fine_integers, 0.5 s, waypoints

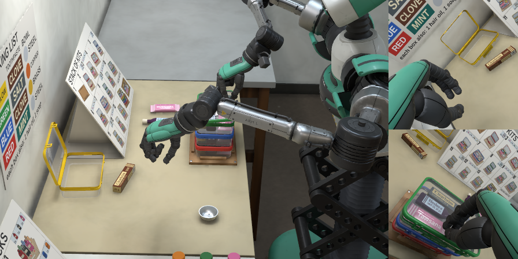R 409 -21 167, 0 -1 -100, 100 -4 0, 0, tips 15 42 124, 24 51 126, 7 51 125, -10 41 61, -22 40 55. L 597 339 205, 9 -4 -100, -94 32 -10, 15, tips 15 -32 124, 24 -62 125, 7 -62 125, -10 -40 66, -22 -39 59. Base. Camera 525 1581 1075, -1 -84 -54, -100 0 1
40892,-2082,16671,22621,21693,-100,0,1499,4219,12431,2386,5067,12553,663,5093,12512,-956,4098,6115,-2157,4050,5506,59726,33887,20546,-17979,25152,-1291,1482,1492,-3205,12412,2391,-6169,12531,661,-6205,12488,-1006,-3992,6575,-2175,-3886,5939,0,0,0

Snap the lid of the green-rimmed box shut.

40590,-2035,14782,22632,21742,-101,0,1511,4622,12292,2283,4722,12452,619,4869,12416,-956,4098,6021,-2130,4049,5509,59778,33837,20598,-17985,25087,-1325,1460,1492,-3179,12416,2395,-6189,12526,663,-6210,12485,-1007,-3992,6587,-2154,-3888,5944,6,-1,1
